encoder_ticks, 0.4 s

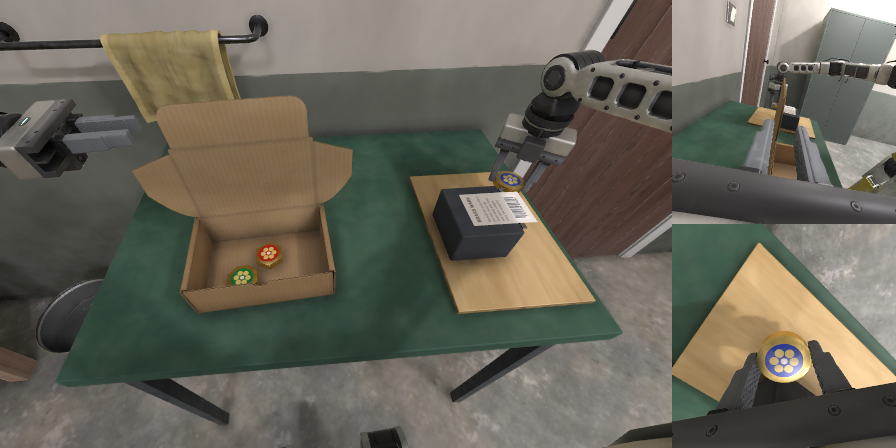R joints 82 53 -95 62 91 -78 48, 524 -426 75, 0 0 -100, -63 -78 0, 54. L joints 94 53 -122 67 19 81 65, 506 218 256, 1 -100 0, -100 -1 0, 24. Torso joints 395. Base. Head -8 50. Camera 116 -11 484, 64 -9 -77, -14 -99 0
2986,2656,969,2754,3083,1161,2590,54,3120,2656,664,2810,2262,2970,2785,24,395,0,0,2048,1956,2616

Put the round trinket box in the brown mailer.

3064,2660,947,2883,3092,1104,2601,33,3123,2658,664,2811,2261,2969,2788,24,393,0,0,2048,1957,2616
